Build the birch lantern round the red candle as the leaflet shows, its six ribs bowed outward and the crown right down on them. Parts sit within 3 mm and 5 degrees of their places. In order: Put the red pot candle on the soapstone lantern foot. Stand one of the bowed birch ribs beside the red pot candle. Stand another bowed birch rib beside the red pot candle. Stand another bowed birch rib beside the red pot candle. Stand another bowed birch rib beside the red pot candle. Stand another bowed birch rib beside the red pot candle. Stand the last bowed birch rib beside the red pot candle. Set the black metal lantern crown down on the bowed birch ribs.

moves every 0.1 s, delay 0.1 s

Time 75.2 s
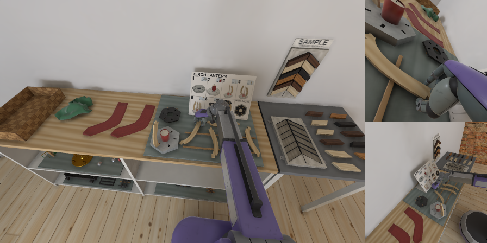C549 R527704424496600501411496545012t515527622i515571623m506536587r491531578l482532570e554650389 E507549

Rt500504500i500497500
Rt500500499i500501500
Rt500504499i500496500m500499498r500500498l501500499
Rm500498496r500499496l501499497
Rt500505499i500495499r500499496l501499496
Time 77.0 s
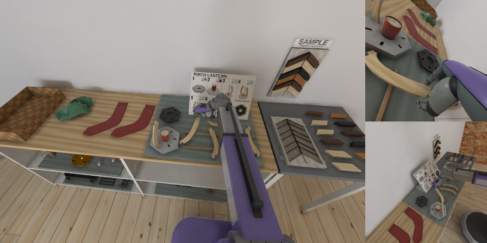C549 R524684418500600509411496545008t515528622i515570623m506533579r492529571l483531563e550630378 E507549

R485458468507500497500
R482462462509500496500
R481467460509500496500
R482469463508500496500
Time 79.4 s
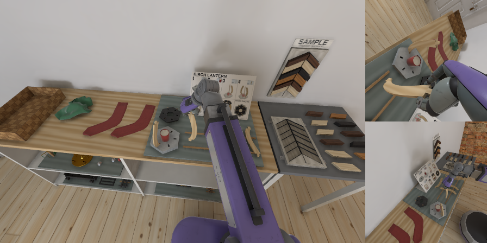C549 R511646389527590534404525510008t515528622i515570623m507533578r492529571l483531563e529598348 E507549

R497499499501500499500t500510497i502491499m500500498r500500497l501500500
R493500500502499499500i502490499m500499496r500500496l501500498
R486501500504498499500m500499496r500499496l501500497
R480502500506497498500t500510497m500499496r500499496l501500497
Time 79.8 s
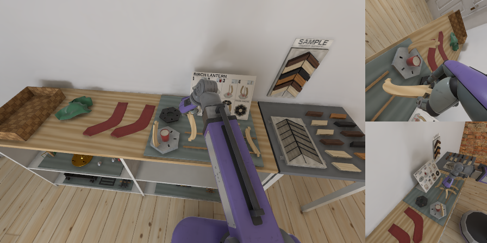C549 R509646389528589536404526509007t515529622i516569623m507533575r492529569l483531561e526598347 E507549

R473503500506497498500m500500496r500500496l500500497
R470504501505498499500
R471505501504498499500
R474505501t501510497m500500499r500500497
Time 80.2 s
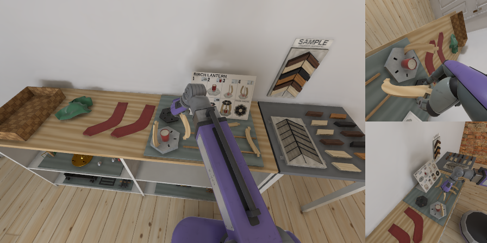C549 R497648390529585544404528508007t515529622i516569623m507533571r492529565l483531557e515601345 E507549

R479504500
R484502500
R490501500500500501500
R494501500
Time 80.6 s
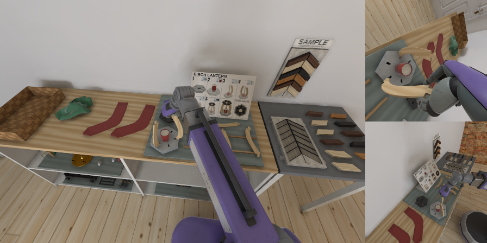C549 R488650390529585545404529508007t515529622i516569623m507533571r492529564l483531557e509602346 E507549

hold
R500499499
hold
hold
R501499500
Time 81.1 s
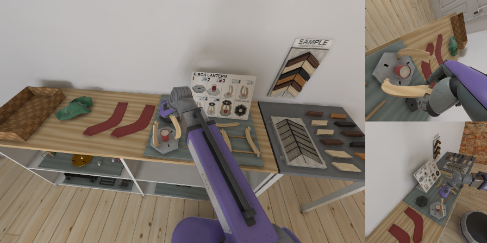C549 R487650390528585545404528507007t515529622i516569623m507533571r492529564l483531557e508602346 E507549

R500500501
R498501503
R497501504
R498501503
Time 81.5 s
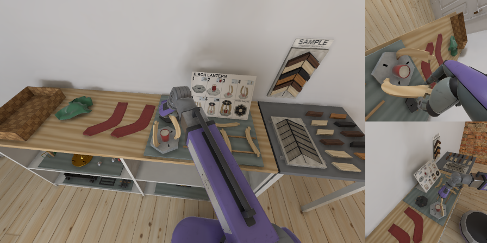C549 R486651392528585545404528507007t515529622i516569623m507533571r492529564l483531557e507603347 E507549

R499501502
R500502501
R500502500t502510497m500500499
R501502500
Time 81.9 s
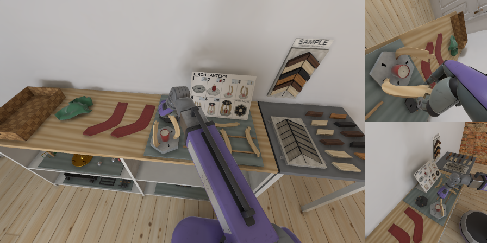C549 R485652392528585545404528508007t515529622i516569623m507533570r492529564l483531557e507604348 E507549

R501502500
R501502501
R501499499
hold
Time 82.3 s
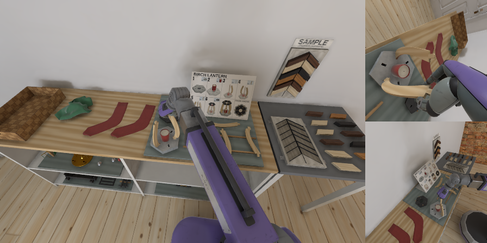C549 R485653393528585545404528508007t515528622i516569623m507533570r492529564l483531557e507604348 E507549

hold
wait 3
R501496500
R502494499
R504494496501501501500
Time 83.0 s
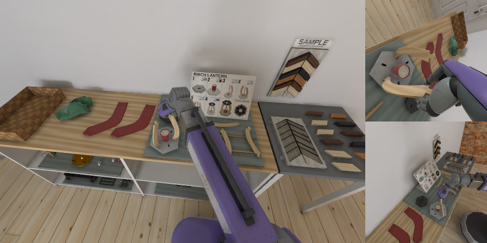C549 R485652393528585545404528507007t515528622i516569623m507533570r492529564l483531557e507603348 E507549

R505495493502502502500
R505496494502502502500
R504498496502501502500
R503499498501500501500
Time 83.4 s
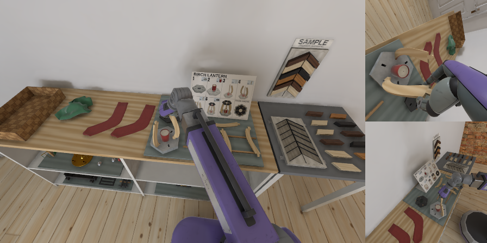C549 R487650391527584546404525510007t515528622i516569623m507533570r492529564l483531557e509603344 E507549

hold
R501499499
hold
hold
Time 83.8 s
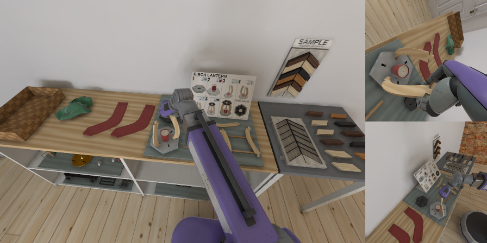C549 R487650390527584547404525510007t515528622i516569623m507533570r492529564l483531557e509603344 E507549

hold
hold
hold
hold
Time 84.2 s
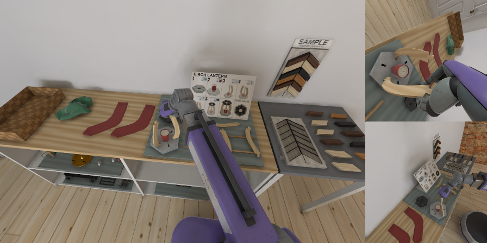C549 R487650390527584547404525510007t515528622i516569623m507533570r492529564l483531557e509603344 E507549

hold
R503500500
R505500501
R505501502
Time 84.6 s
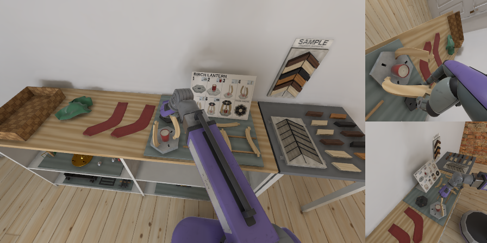C549 R488651391527584547404525510007t515528622i516569623m507533570r492529564l483531557e510603345 E507549

R503502502
R501502501
R501502500
R501502500
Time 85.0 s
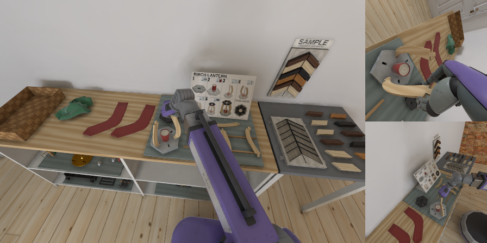C549 R488652392527584547404525510007t515528622i516569623m507533570r492529564l483531557e510604345 E507549

R500501501
R500501501
R500502500
R500502500
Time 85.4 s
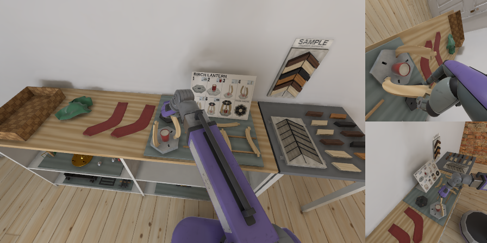C549 R488653392527584547404525510007t515528622i516569623m507533570r492529564l483531557e510605346 E507549

R501499500
R502498500
hold
hold
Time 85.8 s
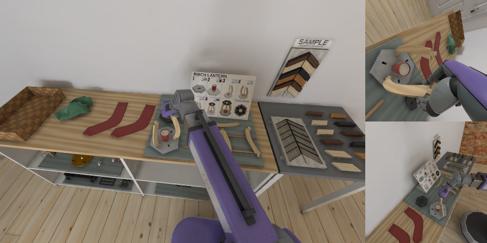C549 R488653392527584547404525510007t515529622i516569623m507533570r492529564l483531557e510605346 E507549

hold
hold
R501497500
R501494499
R500493496500500499500
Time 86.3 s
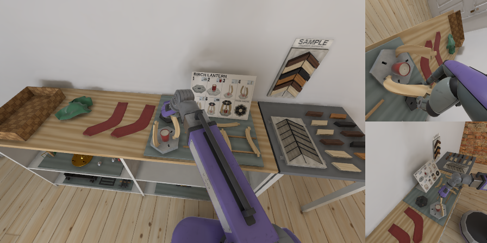C549 R488652392527584547404525510007t516529622i516568623m507533570r492529564l483531557e510604346 E507549

R498494494501500498500
R498496495501499498500
R499498496500499498500
R500499497500500499500
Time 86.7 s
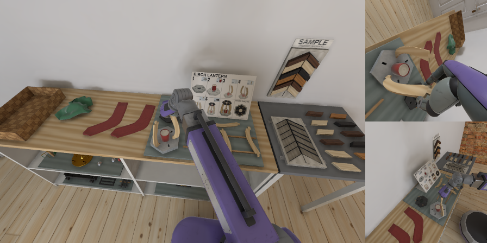C549 R487650391528583548404527510007t516529622i516568623m507533570r492529564l483531557e508603344 E507549

R501499499
hold
hold
R501499499
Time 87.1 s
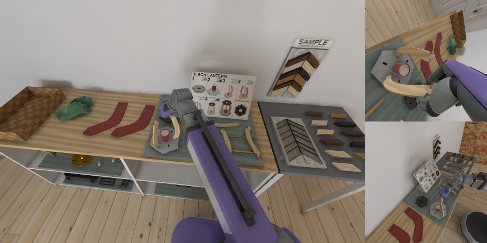C549 R487650390529583547404528510007t516529622i516569623m507533570r492529564l483531557e508603344 E507549

hold
hold
hold
hold
